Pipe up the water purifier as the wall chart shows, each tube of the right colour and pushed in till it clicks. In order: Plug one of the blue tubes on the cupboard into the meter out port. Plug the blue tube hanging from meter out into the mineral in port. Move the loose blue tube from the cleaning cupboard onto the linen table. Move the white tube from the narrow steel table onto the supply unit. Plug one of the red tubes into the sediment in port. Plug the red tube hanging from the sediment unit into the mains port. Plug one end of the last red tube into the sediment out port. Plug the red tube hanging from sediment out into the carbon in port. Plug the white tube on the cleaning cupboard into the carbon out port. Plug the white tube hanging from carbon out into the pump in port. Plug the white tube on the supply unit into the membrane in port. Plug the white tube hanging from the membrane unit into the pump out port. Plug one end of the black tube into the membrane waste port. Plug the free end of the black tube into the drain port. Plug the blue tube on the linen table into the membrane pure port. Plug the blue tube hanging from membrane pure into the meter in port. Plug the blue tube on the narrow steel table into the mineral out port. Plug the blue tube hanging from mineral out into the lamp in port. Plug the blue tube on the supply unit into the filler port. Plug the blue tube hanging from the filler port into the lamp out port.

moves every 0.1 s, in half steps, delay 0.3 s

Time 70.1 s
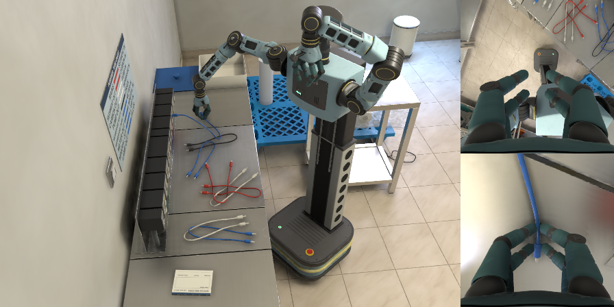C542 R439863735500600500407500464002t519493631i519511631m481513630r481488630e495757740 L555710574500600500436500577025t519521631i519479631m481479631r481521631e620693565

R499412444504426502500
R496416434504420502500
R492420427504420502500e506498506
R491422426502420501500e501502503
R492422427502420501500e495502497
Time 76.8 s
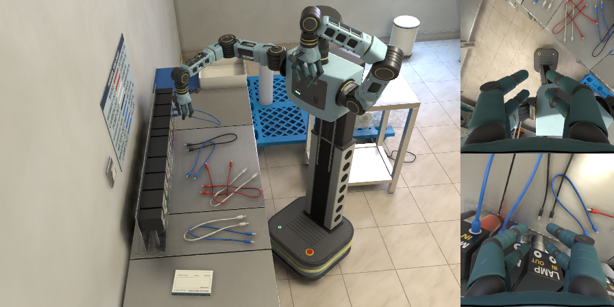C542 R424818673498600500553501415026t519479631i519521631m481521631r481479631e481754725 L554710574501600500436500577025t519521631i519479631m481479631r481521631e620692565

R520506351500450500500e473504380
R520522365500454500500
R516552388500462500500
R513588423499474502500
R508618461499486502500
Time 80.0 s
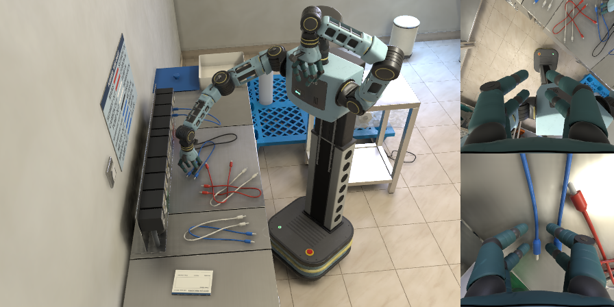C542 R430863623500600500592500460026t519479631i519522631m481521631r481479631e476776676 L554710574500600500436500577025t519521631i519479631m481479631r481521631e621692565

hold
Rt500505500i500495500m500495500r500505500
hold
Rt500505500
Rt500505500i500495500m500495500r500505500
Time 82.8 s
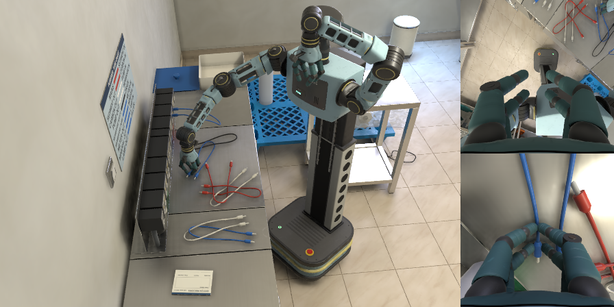C542 R429863623499600501592501461000t519493633i519508632m481513631r481488631e476776674 L555710574500600500436500577025t519521631i519479631m481479631r481521631e620692565

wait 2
Rt500501496i500497497
Rt500492497i500502499
Rt500492497i500503498
Rt500495499i500504499m500466478
Rt500501501i500502500
Rt500504501
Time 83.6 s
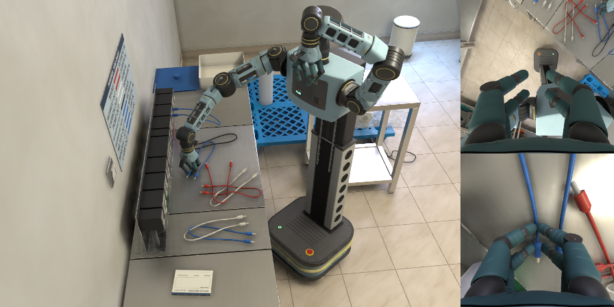C542 R429863623499600500592501460001t519491631i519508631m481513630r481489631e476776675 L555710574500600500436500577025t519521631i519479631m481479631r481521631e620692565

hold
hold
hold
hold
hold
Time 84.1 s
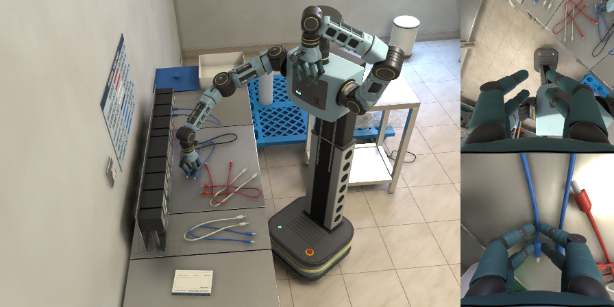C542 R429864623499600500592500460004t519489630i519510631m481512630r481489630e476776675 L555710574500600500436500577025t519521631i519479631m481479631r481521631e620692565

hold
R505472507
R509436516
R516398536500496500500e472438587
R526380560500494500500e474428605
R535374577501492498500
R538374585499490497500
R538376585500488496500
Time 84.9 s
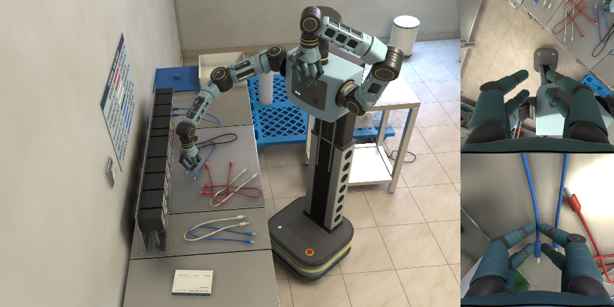C542 R430855625499600500592501461004t519490630i519510631m481513630r481489630e473771683 L554710573500600500436500577025t519521631i519479631m481479631r481521631e620693565

R536376584499488497500
R533374580494488499500
R530370578486488501500
R527368575475488504500
R525364571464488507500
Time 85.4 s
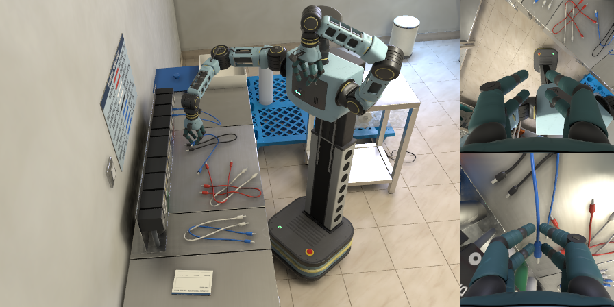C542 R438827643499600498595501468004t519490630i519510631m481513630r481489630e474758710 L555709574500600500436500577025t519521631i519479631m481479631r481521631e620693565

R521362566457488508500
R519360565452488508500
R517362564452488508500
R517362564450488507500e574510561
R517362564451488505500e563518544
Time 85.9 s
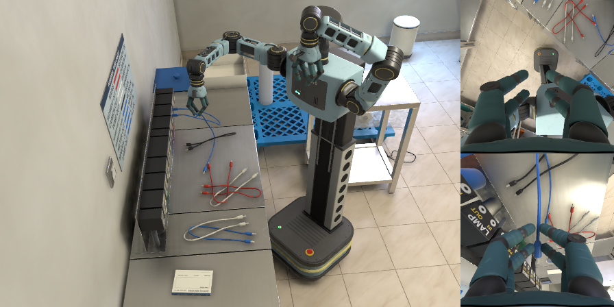C542 R443798659494597477597500477004t519490630i519510631m481513630r481489630e489752735 L554709574500600500436500577025t519521631i519479631m481479631r481521631e620693565

R518360563451488505500e550522530
R516358557451490505500
R515358547450494504500
R511356526454498504500
R505356507461500504500
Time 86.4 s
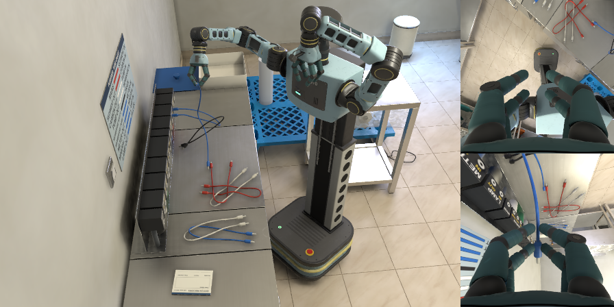C542 R446767672492581442599500485004t519490630i519510631m481513630r481489630e505754748 L554710574500600500436500577025t519521631i519479631m481479631r481521631e620693565

R499370493476500503500
R499394486
R501434487
R504468493497500501500
hold
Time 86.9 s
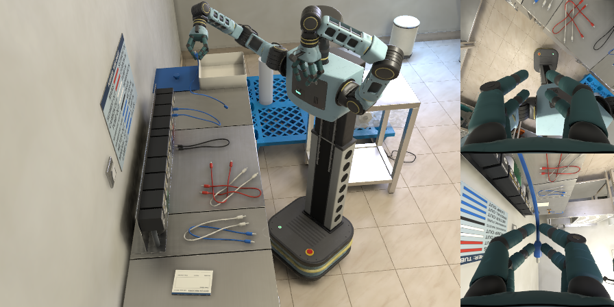C542 R447735677490559420599499487004t519490630i519510631m481512630r481489630e503753747 L554710574500600500436500577025t519521631i519479631m481479631r481521631e620693565

hold
hold
hold
hold
hold
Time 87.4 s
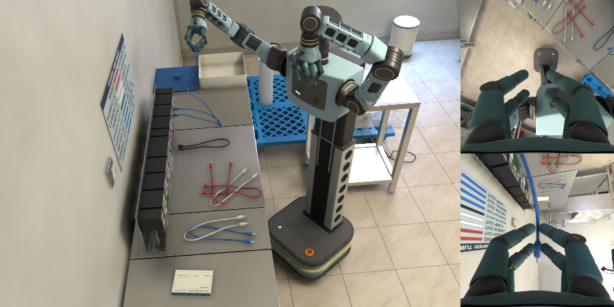C542 R447727676490558419599499488004t519490630i519510631m481512630r481489630e499751744 L554710574500600500436500577025t519521631i519479631m481479631r481521631e620693565

R505498496
hold
hold
hold
hold
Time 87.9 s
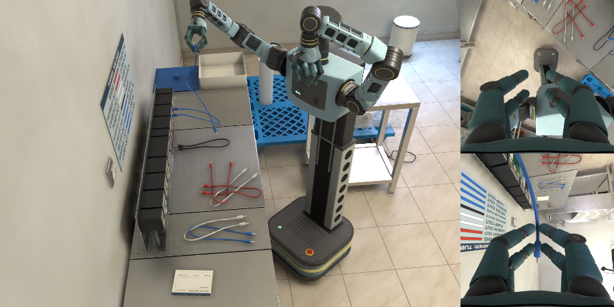C542 R447727675490557419599499488004t519490630i519510631m481512630r481489630e499751744 L554710574500600500436500577025t519521631i519479631m481479631r481521631e620693565

hold
hold
hold
hold
hold
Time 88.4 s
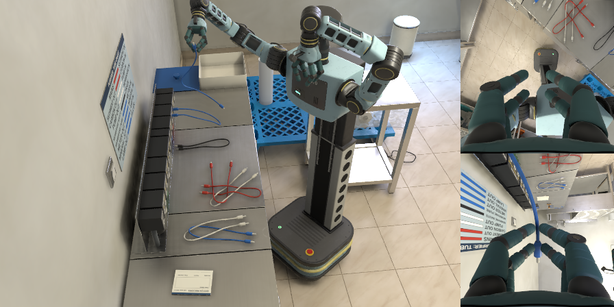C542 R447727675490557419599499488004t519490630i519510631m481512630r481489630e499751744 L554710574500600500436500577025t519521631i519479631m481479631r481521631e620693565

hold
hold
hold
hold
hold
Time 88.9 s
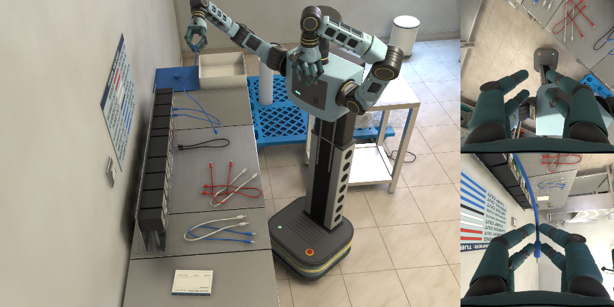C542 R447727675490557419599499488004t519490630i519510631m481512630r481489630e499751744 L554710574500600500436500577025t519521631i519479631m481479631r481521631e620693565

hold
hold
hold
hold
hold
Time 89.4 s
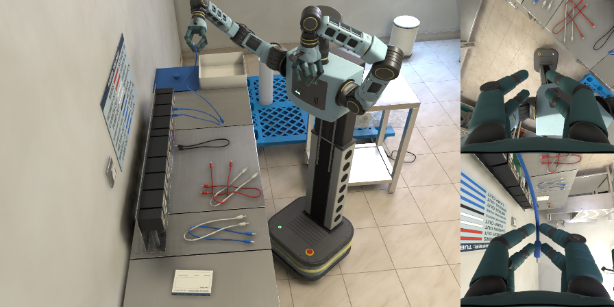C542 R447727675490557419599499487004t519490630i519510631m481512630r481489630e499751744 L554710574500600500436500577025t519521631i519479631m481479631r481521631e620693565

hold
hold
hold
hold
hold
